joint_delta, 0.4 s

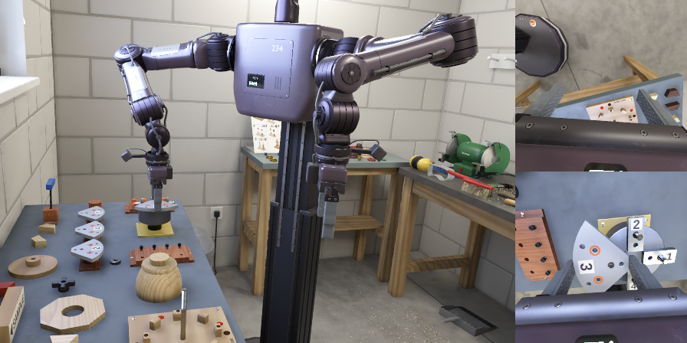R joints 76 61 -112 119 -63 -22 1, 330 -237 111, 0 0 -100, -59 -81 0, 78. L joints 120 68 -133 105 -73 6 66, 439 380 253, 0 0 -100, 84 54 0, 110. Torso joints 915. Base. Camera 1192 745 552, -79 -56 -25, -59 80 7

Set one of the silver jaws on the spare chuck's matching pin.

R495498499494507498494518 L500499500499500501500500 B500500500
